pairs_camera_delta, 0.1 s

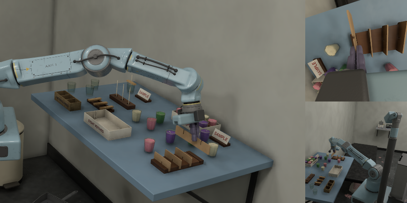R 149 124 1753, 12 99 4, -81 12 -57, 2. Base. Camera 806, 11 -93 -35

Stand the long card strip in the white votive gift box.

position x=-23 y=-12 z=+11 rotation rx=+0.0 ry=+0.0 rz=+0.2 grip=-2 | base forward=+0 left=+0 turn_left=+0.0
